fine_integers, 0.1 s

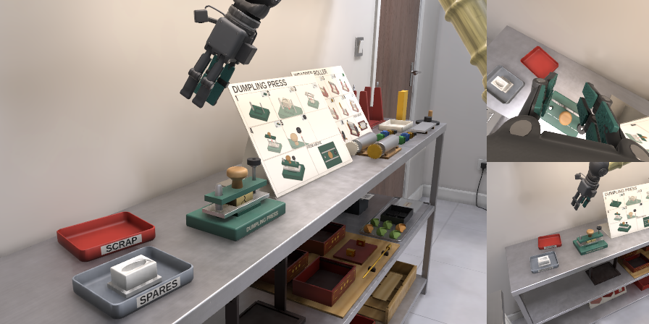R 730 -79 271, 53 1 -85, -9 -99 -7, 48. Camera 420 768 373, 25 -93 -26, -97 -26 -1
73036,-7923,27105,-29804,1667,-8482,4826

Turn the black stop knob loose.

69741,-9876,24183,-30758,1683,-5301,4826
